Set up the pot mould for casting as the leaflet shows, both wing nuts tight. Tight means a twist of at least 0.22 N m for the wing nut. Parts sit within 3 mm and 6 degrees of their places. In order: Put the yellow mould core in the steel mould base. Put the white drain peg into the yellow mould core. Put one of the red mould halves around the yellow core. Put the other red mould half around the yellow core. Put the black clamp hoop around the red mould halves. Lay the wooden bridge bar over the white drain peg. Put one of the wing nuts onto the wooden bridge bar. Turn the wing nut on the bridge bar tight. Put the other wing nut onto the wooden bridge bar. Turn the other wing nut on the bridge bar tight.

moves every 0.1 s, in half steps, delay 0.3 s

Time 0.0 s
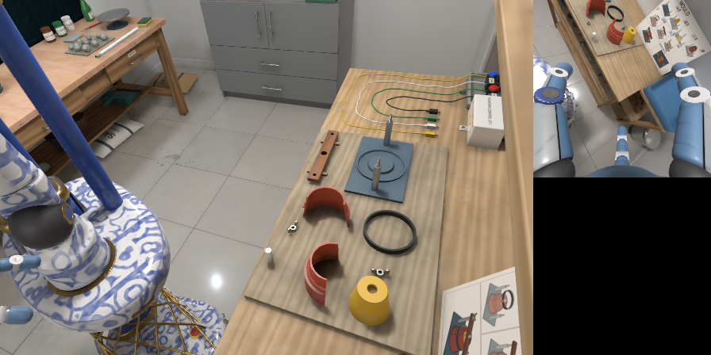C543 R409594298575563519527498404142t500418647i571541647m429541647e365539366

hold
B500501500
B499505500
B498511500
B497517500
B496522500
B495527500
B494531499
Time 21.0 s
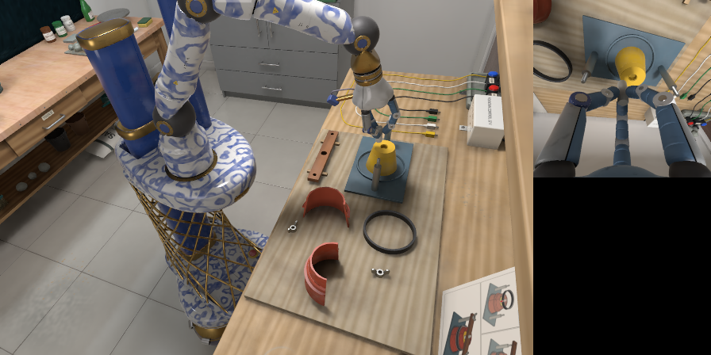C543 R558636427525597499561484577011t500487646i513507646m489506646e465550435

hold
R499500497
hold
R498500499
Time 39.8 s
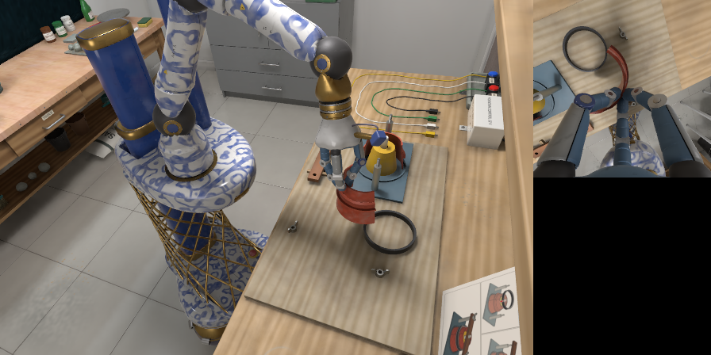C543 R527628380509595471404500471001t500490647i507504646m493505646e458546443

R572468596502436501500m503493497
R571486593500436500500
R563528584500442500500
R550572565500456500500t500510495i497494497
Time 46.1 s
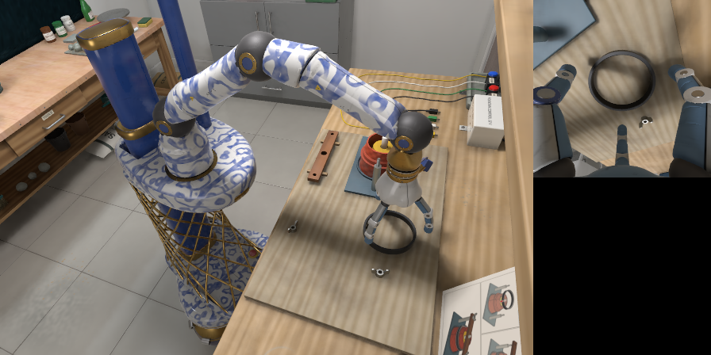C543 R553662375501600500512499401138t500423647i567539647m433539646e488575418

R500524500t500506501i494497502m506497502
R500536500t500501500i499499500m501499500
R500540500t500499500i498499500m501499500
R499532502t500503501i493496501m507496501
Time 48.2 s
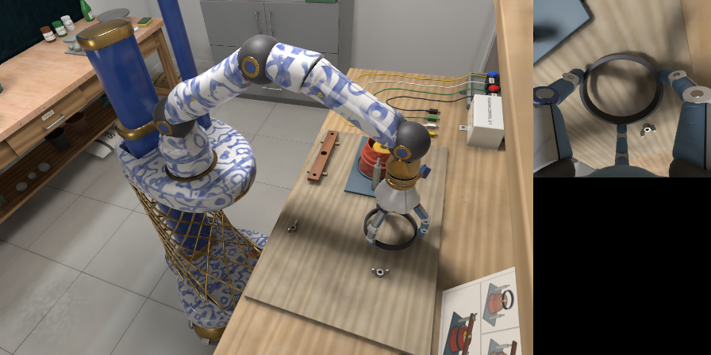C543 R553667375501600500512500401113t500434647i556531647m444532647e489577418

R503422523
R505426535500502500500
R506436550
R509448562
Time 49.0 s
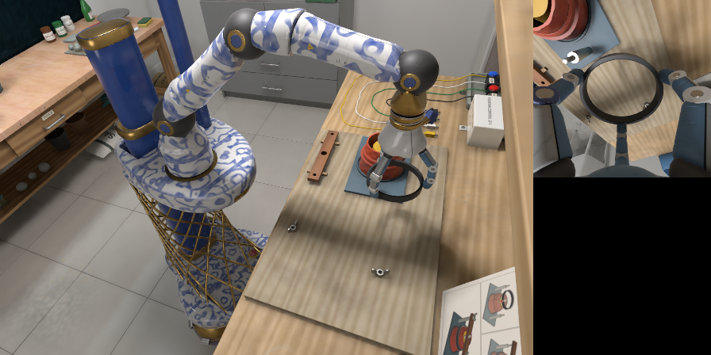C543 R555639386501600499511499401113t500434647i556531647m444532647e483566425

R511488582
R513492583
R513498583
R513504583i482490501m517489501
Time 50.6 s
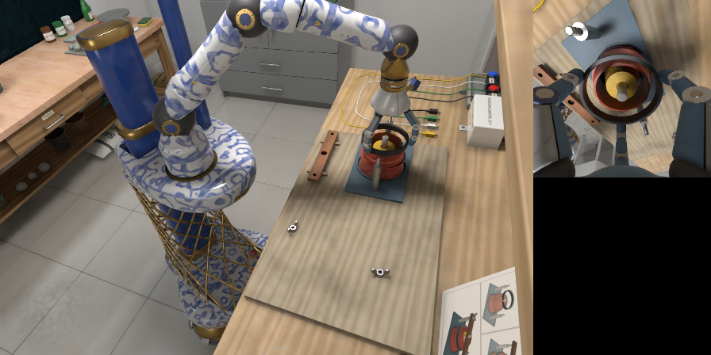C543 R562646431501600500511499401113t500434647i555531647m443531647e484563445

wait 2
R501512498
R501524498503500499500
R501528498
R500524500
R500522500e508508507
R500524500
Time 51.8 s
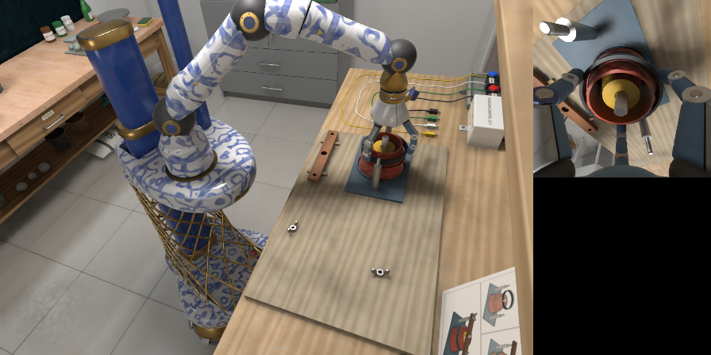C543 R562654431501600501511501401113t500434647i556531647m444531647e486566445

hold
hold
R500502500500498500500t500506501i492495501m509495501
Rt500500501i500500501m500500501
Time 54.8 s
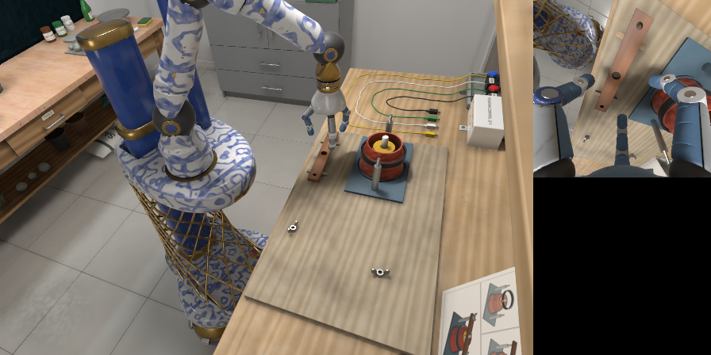C543 R527654447501600499589499455081t500449647i542524647m459524647e458546447

Rt500501500i499499500m501500500
Rt500501500
Rt500499500
Rm498501500
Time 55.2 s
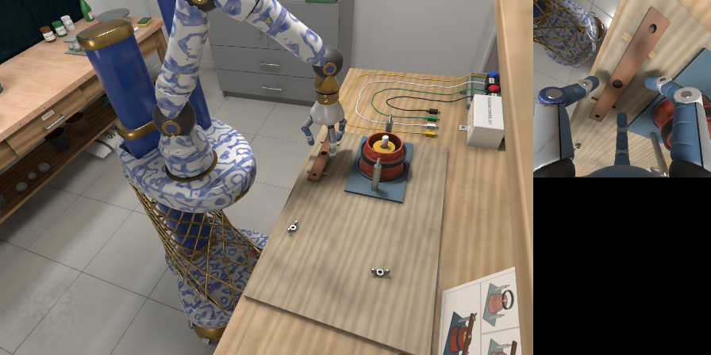C543 R526660447500600500592500461070t500456647i537522647m463521647e461547447

hold
hold
R498518499502502501500t500504500i496498500m504498500
R498534499t500505500i495497500m504497500
R500542500t500505500m504497500
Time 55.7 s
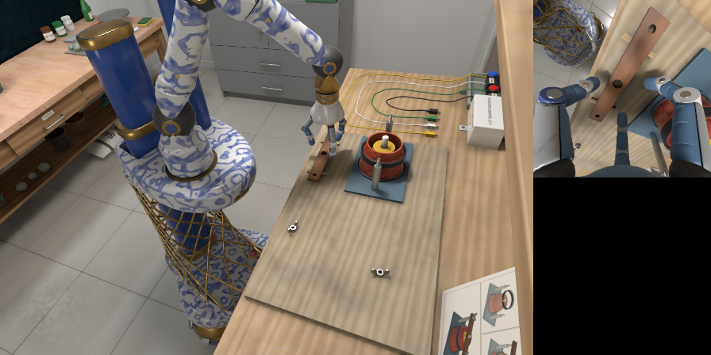C543 R526660447500600500592499461071t500456646i538522647m462522647e461547447

R500536500i496498499m503498499
R497522501t500506499i492495498m508495498
Rt500504500i496498500m504498500
R500500500t500509500i496498500m507496500
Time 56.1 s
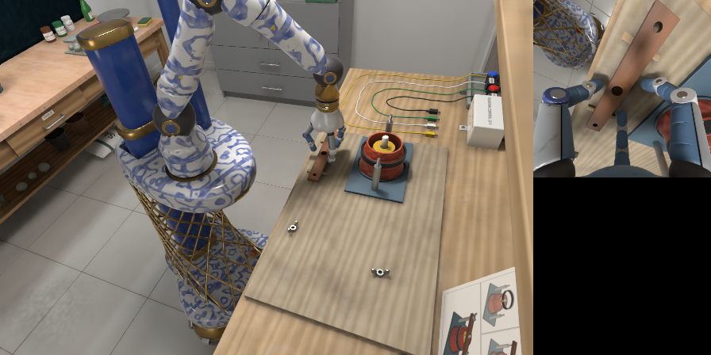C543 R526667447500600500592500460062t500461647i533519647m466520647e465549446

Rt500504501i497498501m503499501
Rt500504500i496498500m503498500
Rt500499500i496498500m503498500
Rt500503499i497498499m503498499
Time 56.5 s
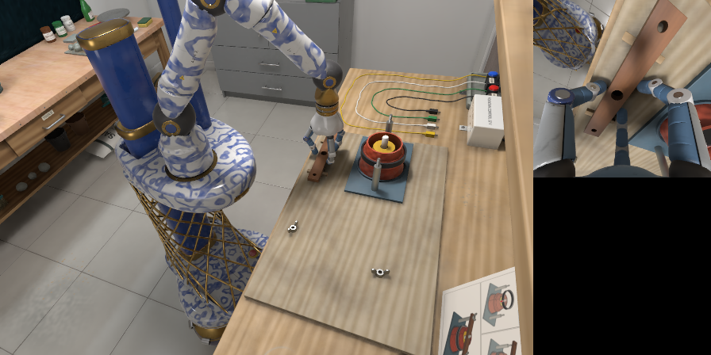C543 R526669447500600500592500460048t500468646i528516646m472516646e466550446

Rt500507498i494496498m507496498
Rt500510497i491494496m509494496
hold
Rt500511497i493494497m506494497
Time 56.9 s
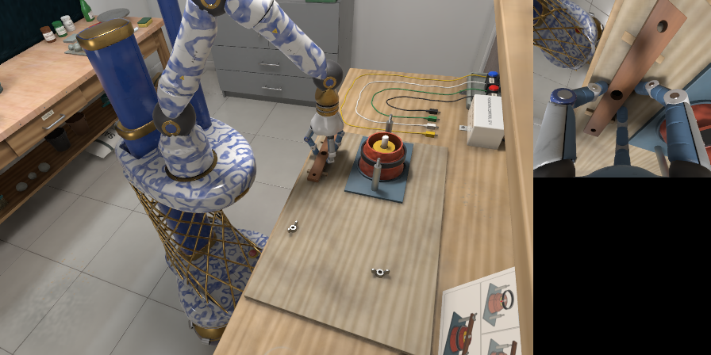C543 R526669447500600500592500460043t500469647i524515646m475515646e466550446

Ri496494499m504494499
Ri498494499m503494499
Rt500510497
R500496500
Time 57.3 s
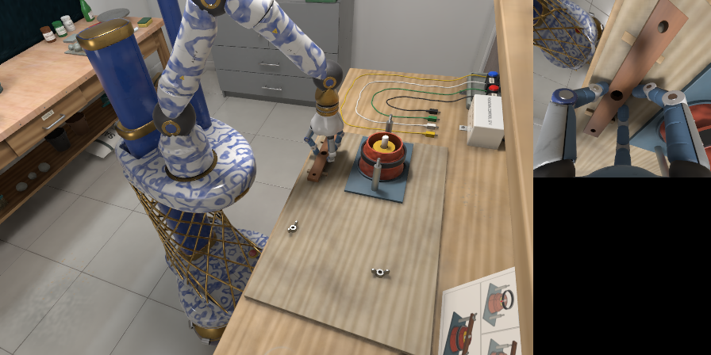C543 R526669447500600500592500460035t500470646i519514644m480514644e466550446

R500478500i498492498m502493498
R503456499
R524434495i495495498m505495498
R549418491
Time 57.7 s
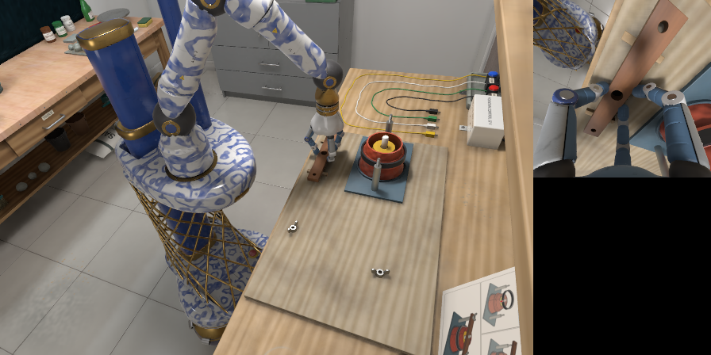C543 R526668447500600500592500460035t500470647i519514645m481514645e466550446

R575418485
R591424480
R600434478
R594444480
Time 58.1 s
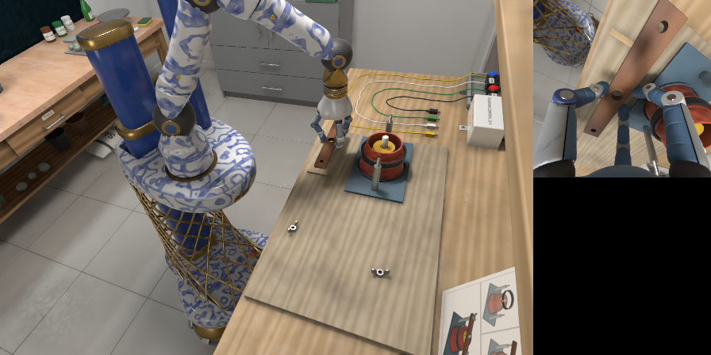C543 R533653446500600500592500460034t500470647i518514645m482514645e463548446

R575456485
R552470490
R526486494
R508496498
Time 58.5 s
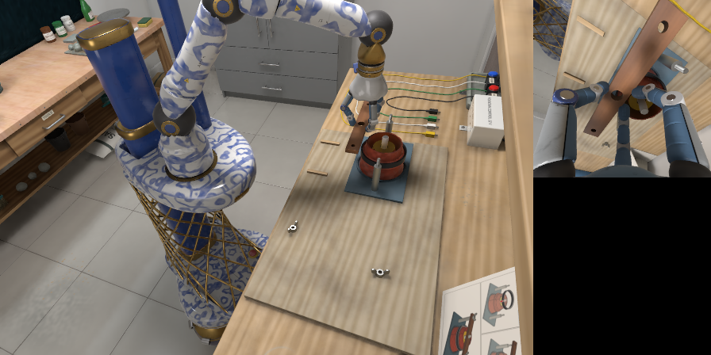C543 R553640441500600501592501460033t500471647i518514645m482514645e473554444

hold
R500500500
hold
hold
hold
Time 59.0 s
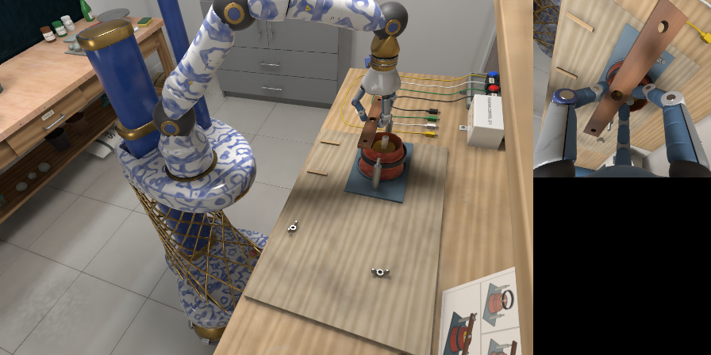C543 R557637440500600500592500460033t500471647i517514645m482514645e478558444

hold
Ri497494498m503494498
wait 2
R509502489
R517504478502500501500
R523506467501500503500
R523506463501500503500
R522506469501500503500
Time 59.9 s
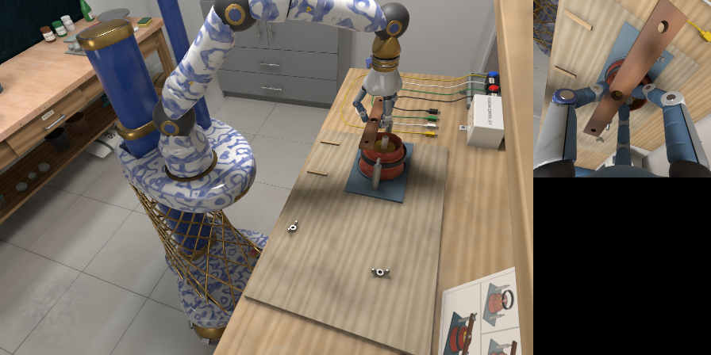C543 R559638439500600501592500460033t500471647i518514645m482514644e478559443

R517506473
R511506485
R503508495
R500512500
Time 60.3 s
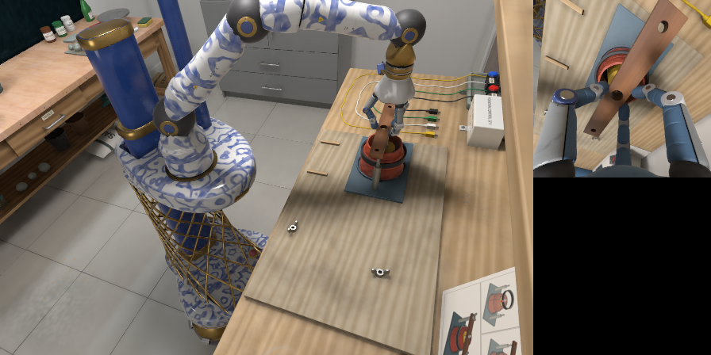C543 R563639432498600502592503460033t500471647i518514645m482514644e484564440

R500514500
R500514500
R500514500
hold
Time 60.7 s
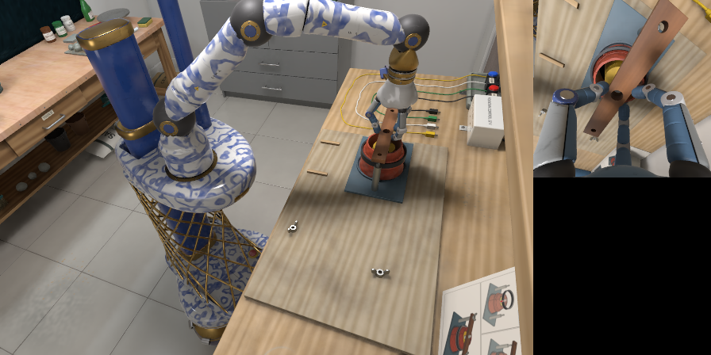C543 R564641431498600501592503460033t500471647i518514645m482514644e486566439

R498502499
hold
hold
R500508500
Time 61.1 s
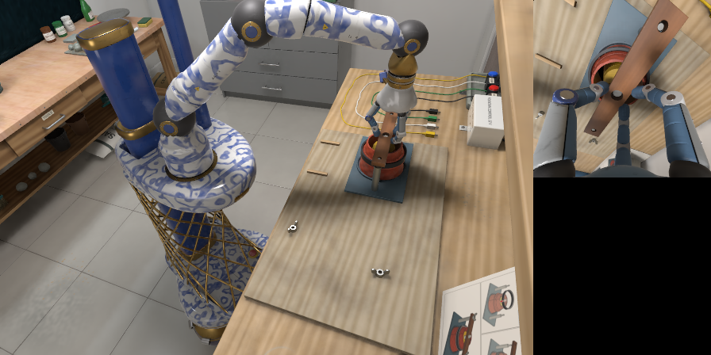C543 R564644431498600501592503460033t500471647i517514645m482514644e486566439

R500518500t500508498i498496499m502496499
R500518500t500503499i499499499m501499499
R500512500t500499500i501500500m499500500
R500506500t500499500i501501500m499500500
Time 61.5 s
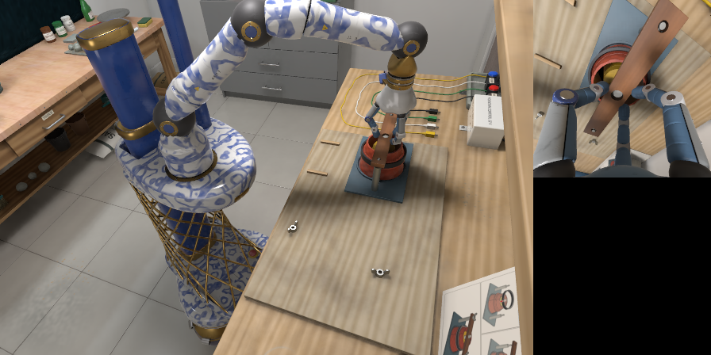C543 R564645431498600501592503460033t500471647i517514645m482514644e486566439

R500502500500498500500t500498500i502501500m498501500
Rt500498500i503501500m497501500
R500500500500500500500t500495500i508503501m493503501
R500496500t500493499i511504501m489504501
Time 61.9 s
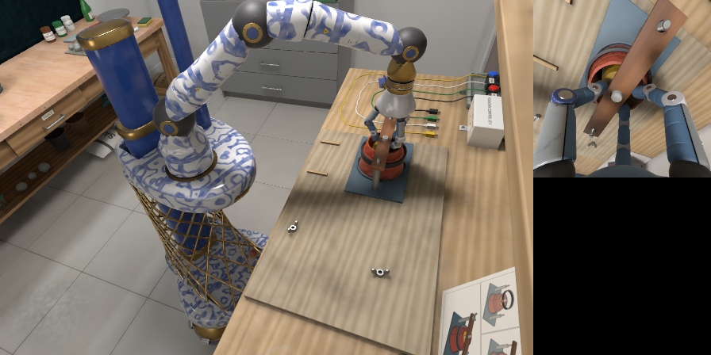C543 R564648431498600501592503460036t500469647i518515645m482515645e486567439

R500488500t500500499i507501501m494501501
R500478500t500497500i508502501m491502501
R498470499t500494500i509503501m491503501
R500478500
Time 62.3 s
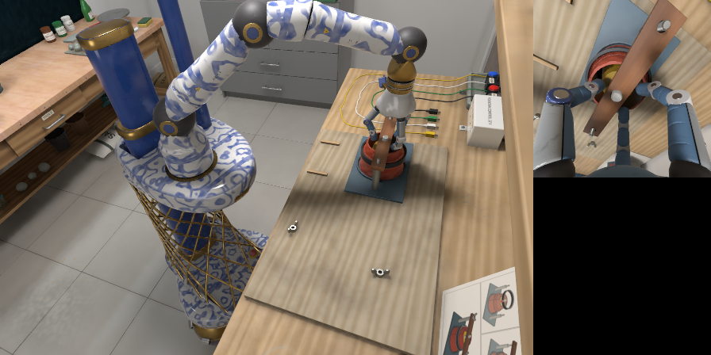C543 R564647431498600501592503460051t500463647i526518646m474518645e486567439

Rt500496500m495503500
Ri503501500m497501500
hold
hold
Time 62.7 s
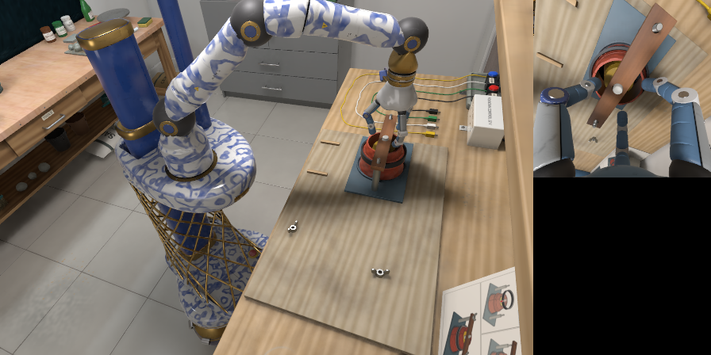C543 R564642431498600501592502460066t500458646i535521647m465520646e486566439

Rt500494502i505503502m495503502
Rt500483503i516509503m484510503
Rt500471502i527516502m473516502
Rt500469498i528516498m472516498
Ri519511497m481511497
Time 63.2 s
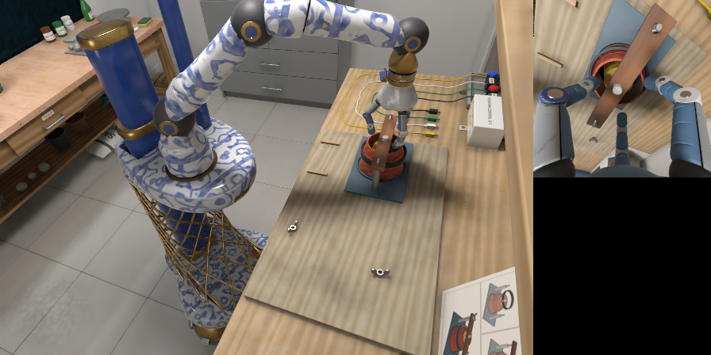C543 R564643431498600501592503460071t500456647i538522647m462522647e486566439

Rt500488497
hold
Rt500498500
hold
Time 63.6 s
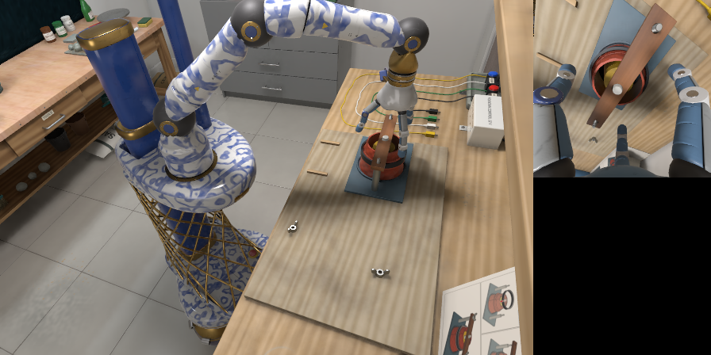C543 R564643431498600501592503460142t500421647i569540648m431540647e486566439

R498496499t500506500i498499499m502499499
R498484499500496500500i496498500m504498500
R498470492500490500500t500507500i495497500m506497500
R491464467500476500500
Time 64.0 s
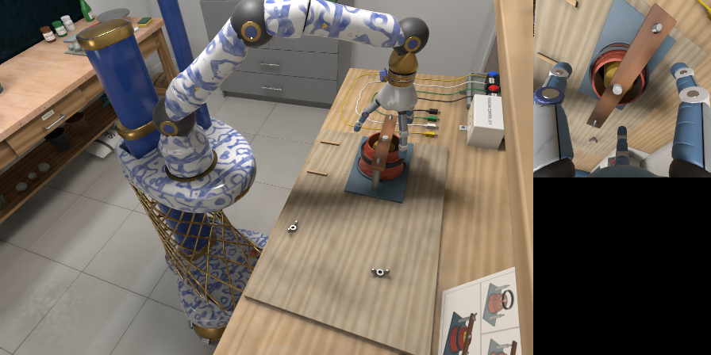C543 R564643431498600501592503460142t500418647i570540647m430541647e486566439

R482468439502462501500t500505500i495497500m505497500
R476482416503452499500t500509500i492495500m504497500
R473494405501444498500t500509500i491495500m505497500
R472504399501442498500t500508500i491495500m508495500
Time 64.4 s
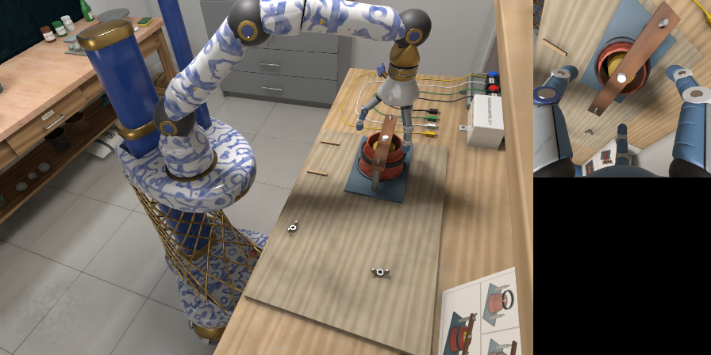C543 R563637426498600501596503473132t500426647i565537647m436537647e484565438

R472508399501442498500t500506500i492495500m509495500
R472512399500442500500t500505500i492495500m509495500
R471514401498442499500t500505500i496498500m509494500
R472516399499442497500t500506500i493497500m510494500
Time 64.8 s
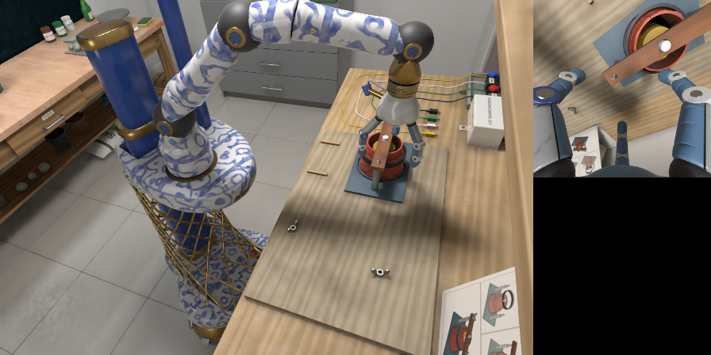C543 R557636406498600502599501513111t500436647i554531647m444533647e481563428

R473516402501442498500t500507500m510494500
R473520402500442500500t500508499i491495499m509495499
R473524402498442499500t500508500i490494497m505497500
R474528403499444497500t500507500i490494494m504498498
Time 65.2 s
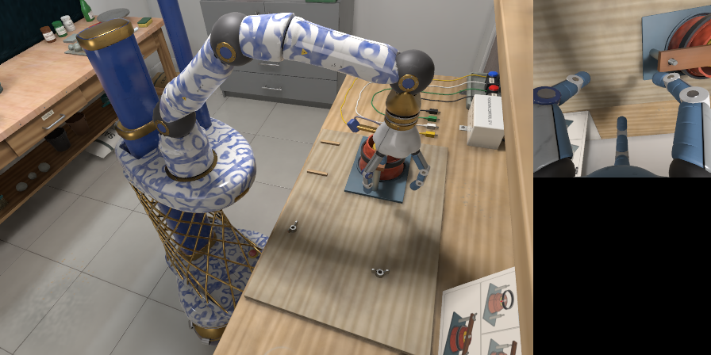C543 R551639384499600501585500553092t500443647i547527647m455526647e478565417

R474534407499444497500t500509497i490494490m506497493
R476548416498446499500t500511492i495497494m510494487
R479560426498452499500t500512489i495497492m510494488
R486572451498460499500t500512490i496498495m509495493
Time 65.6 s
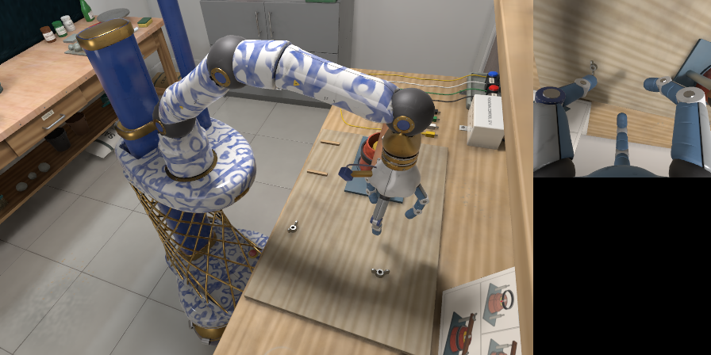C543 R545644363500600501556499583071t500453647i535520643m462522646e476571405

R493578471498470499500t500510493i496498495m503498497
R497568489498478499500i496498498m503498499
R499548497498486499500t500504499i496498500m503498500
R499524502i498499500m501500500
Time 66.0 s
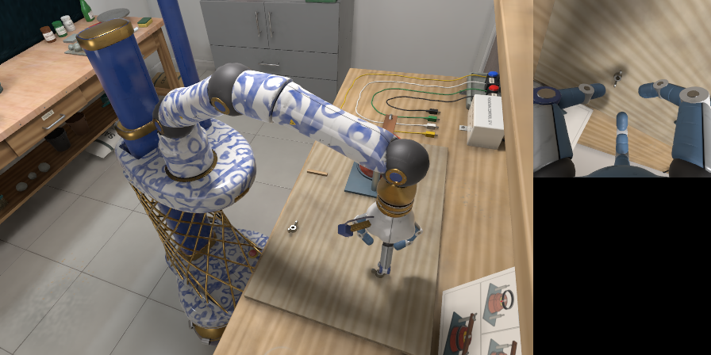C543 R542658350500600501525499597046t500468635i528516634m474515633e475579396

Rt500497502i495496498m506497498
Rt500501500i498498500m501500500
hold
hold
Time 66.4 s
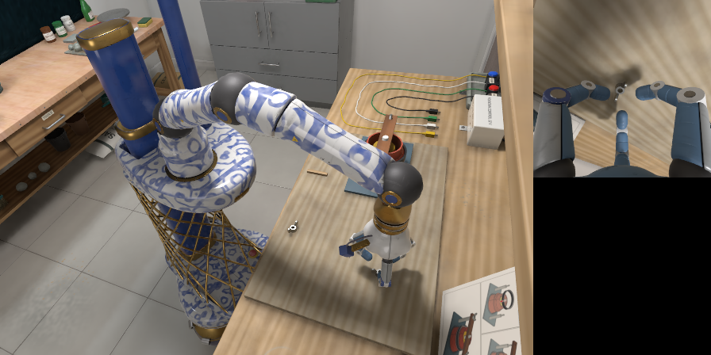C543 R541667349500600500517500599038t500473633i524515633m477513633e476583393

hold
R501514498i499500500m500499500
R502530497503500499500t500502498i496498498m503498498
R502536497t500502500i498499500m502499500
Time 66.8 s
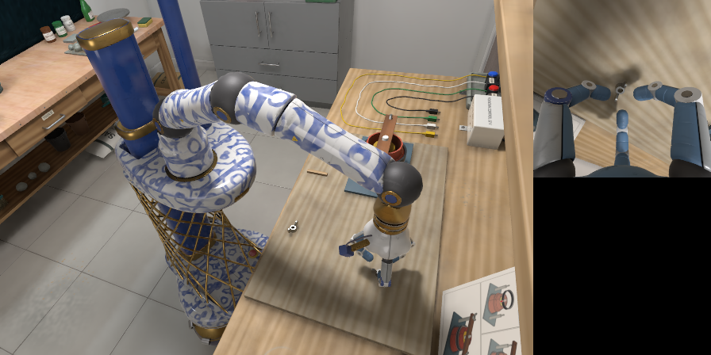C543 R541667349500600500517500599035t500474633i523513633m478513632e476583393

R501532498t500501500i499499500m501499500
R500518500t500502500i497498499m503498499
Rt500504500i496498500m503498500
Rt500509500i492495500m508496500
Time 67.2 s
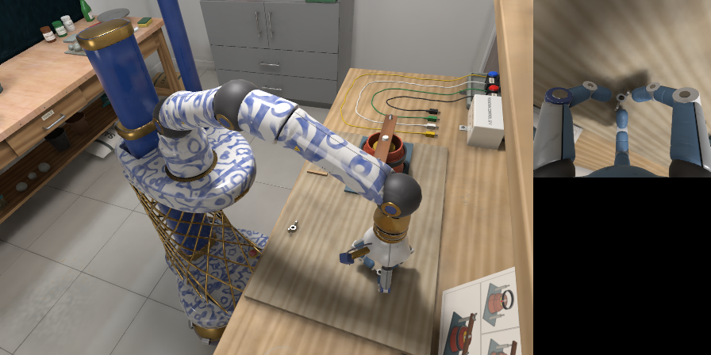C543 R542673348501600501517499598031t500476632i520512632m480512632e477586392

Rt500501500i500500501m500500501
Rt500501499i497498498m503498499
Rt500502500i497498500m503499500
Rm504498501
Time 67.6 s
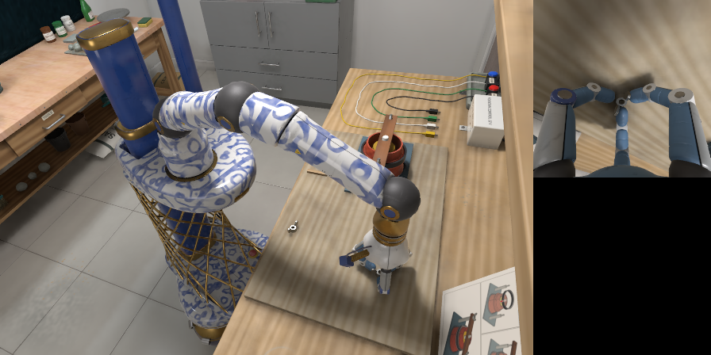C543 R542674349501600501517499598023t500480632i517509632m483510632e477586392

Rt500504501i497498501m503498501
Rt500504500i497499500m503498500
Rt500500499i499499499m501499499
Rt500502498i496498497m504498497
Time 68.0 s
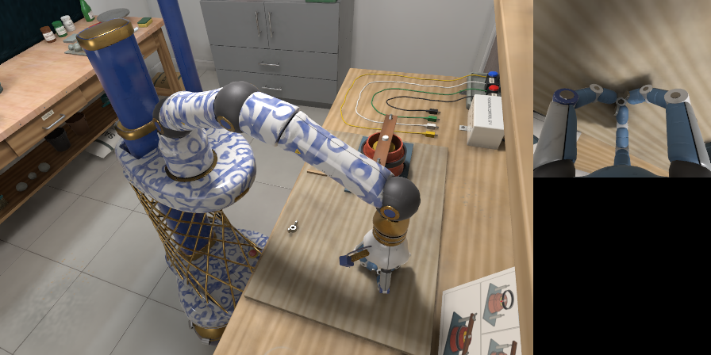C543 R542674349501600501517499598015t500483632i513507632m487508633e477586392

Rt500504497i494496495m506496495
hold
Rt500505497i494495496
hold
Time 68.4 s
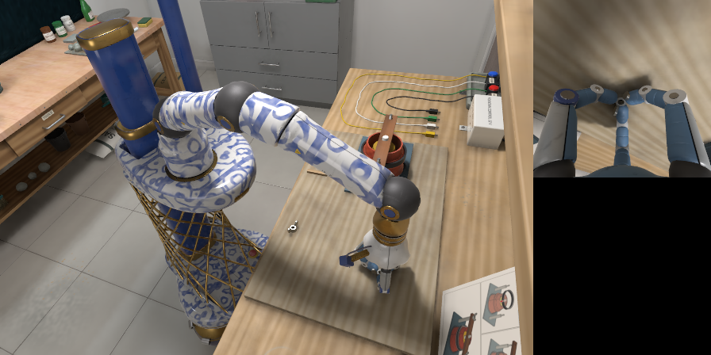C543 R542674349501600501517499598012t500484632i511507632m489507632e477586392

hold
R499478502
R501454507500496500500
R505434532500484500500e496458528
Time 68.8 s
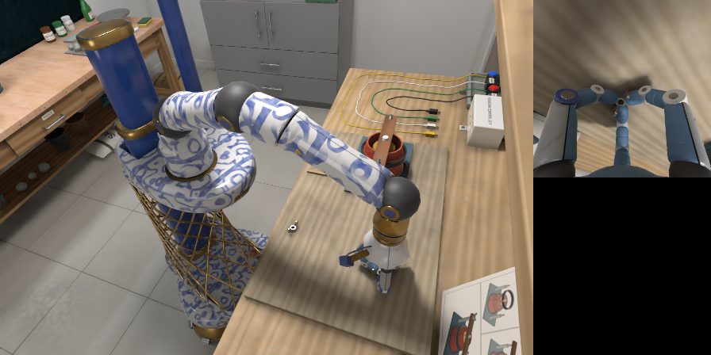C543 R542674349501600501517499598011t500484632i511507632m489507632e477586392

R511428561500472500500e494444540
R516430589500460500500
R517440604499452502500
R517446613499448502500
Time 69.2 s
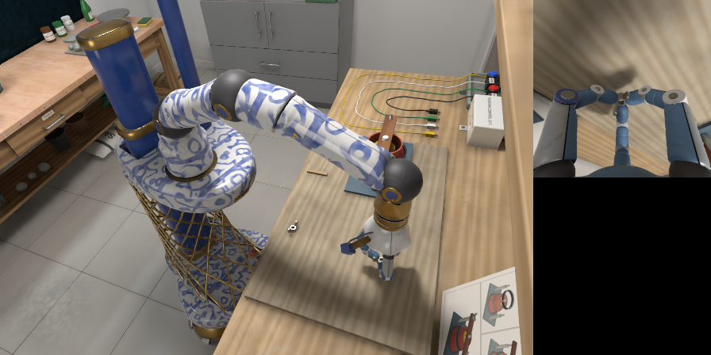C543 R543664353501600501509499600011t500484632i511507632m489507632e476582394

R519450616500448500500
R519452616501448498500
R520456615502448501500
R519458609502450501500
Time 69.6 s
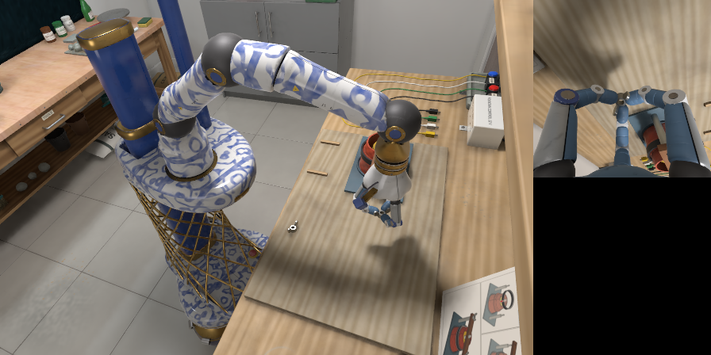C543 R546652376501600500474500597011t500484632i511507632m489507632e474569405

R518460602502454501500
R514470581502464501500
R510480556502474501500
R505490528i495494496m505497498
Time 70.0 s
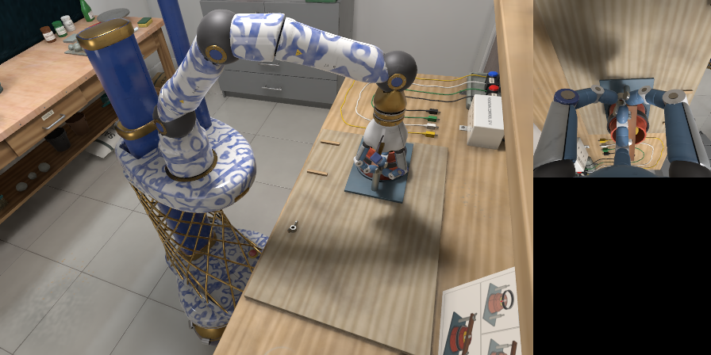C543 R550643397501600500444500583011t500484632i511507632m489507632e472562414

R500496509501496498500
hold
hold
hold
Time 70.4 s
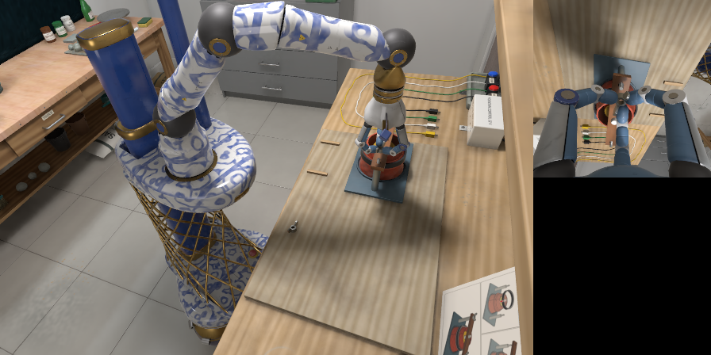C543 R552639410500600501429500570011t500484632i511506632m489507632e473560418

hold
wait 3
R501514498499500502500
R501528498
R501530498
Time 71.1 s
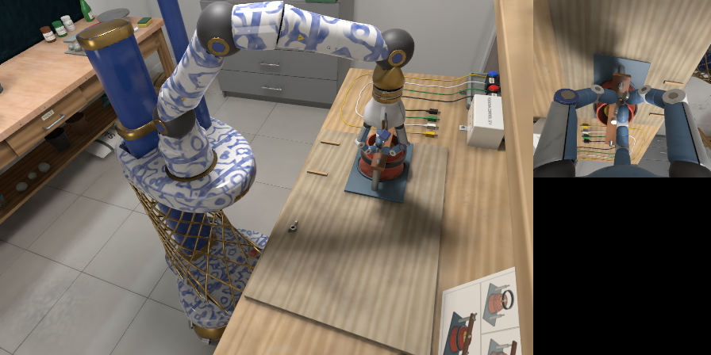C543 R552639410501600501428500570011t500484632i512506632m489507632e472560418

R499524497t500506496i494494495m503496497
R498522499
R500518500
R500510500
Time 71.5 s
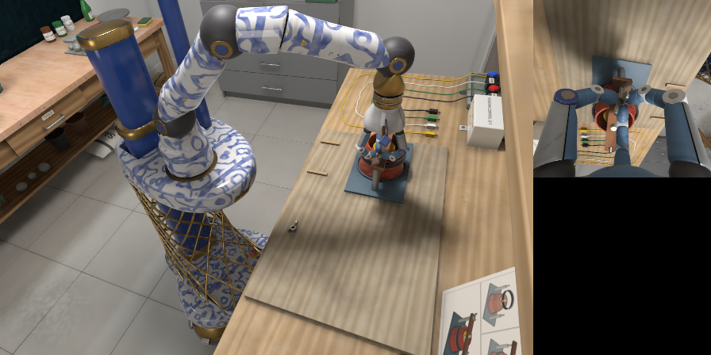C543 R552643410500600501428500570011t500484632i512506632m489507632e473561417

hold
hold
R502500501500550500500
R502500501500600500500
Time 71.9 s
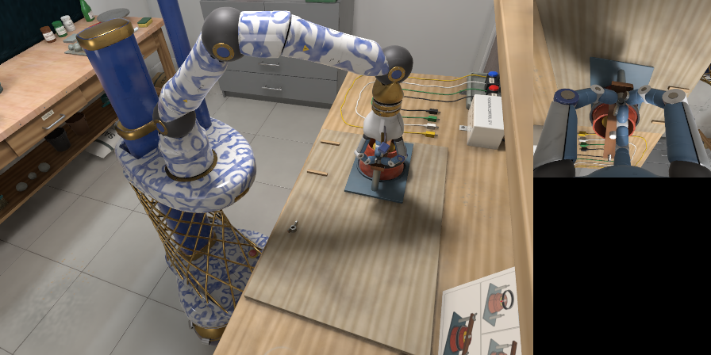C543 R552647410500600500428500570011t500484632i512506632m489507632e474562417

R503498499500620500500
R503498499500620500500
R503498499500622500500
R503498499500622500500
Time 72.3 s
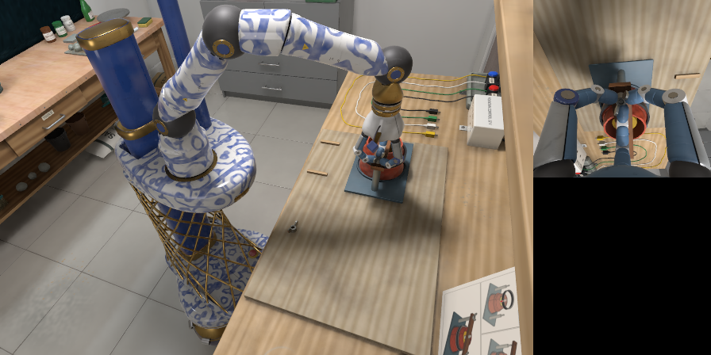C543 R552647410500600500457500590011t500484632i512506632m489507632e475561419

R504498497500622500500
R504498497500622500500
R502498497500622500500
R502498497498620499500
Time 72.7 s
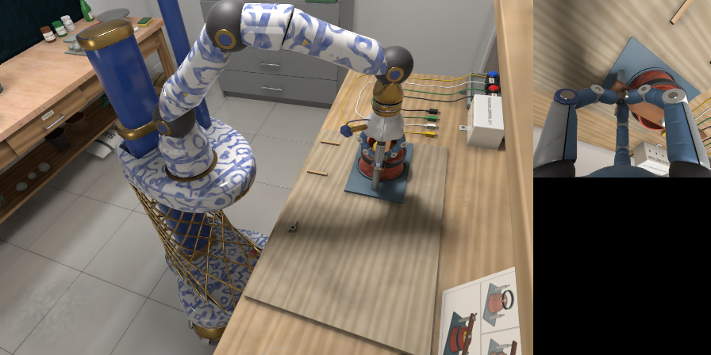C543 R553647410500600500533499594011t500484632i512505632m489507632e476560424

R502498497498620499500i493496495m502495498
R501498498500622500500
R499498497500622500500
R499498497500622500500
